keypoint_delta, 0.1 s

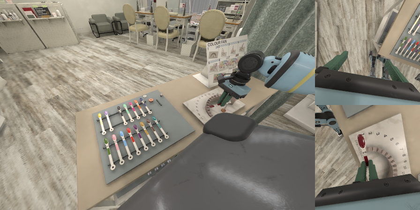R 326 382 371, -10 99 -6, -37 2 93, 9. L -403 184 -25, 0 100 0, 79 0 61, 110. Base. Head -37 47. Camera 485, 0 73 68, 100 0 0

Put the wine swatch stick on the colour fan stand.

R500511501497500508503500492 L500500500 B500500500
